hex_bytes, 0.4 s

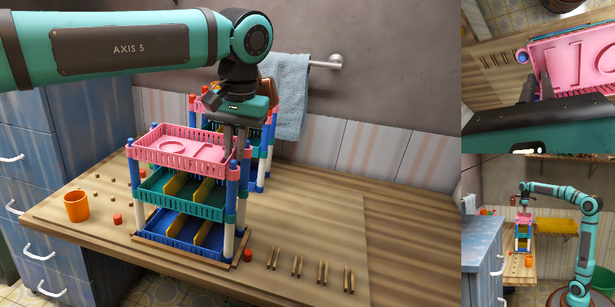R 21 295 538, 0 100 0, -95 0 32, 13. Camera 563, 2 48 88, 100 -5 0

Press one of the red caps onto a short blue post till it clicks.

7FC7FD76B800800800E0A
